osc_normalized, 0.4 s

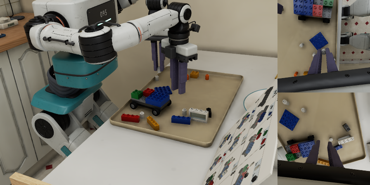R 466 -87 847, -2 0 -100, 84 -54 -1, 26. L 340 63 851, 0 1 -100, -100 -5 0, 14. Base. Camera 744 -976 1310, -39 80 -45, 91 40 -7

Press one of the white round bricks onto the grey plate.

[0.511, 0.022, -0.132, -0.004, -0.002, 1.000, 0.59, -0.144, -0.555, 0.003, -0.008, -0.003, -0.296, 1.00, 0.000, 0.000, 0.000]
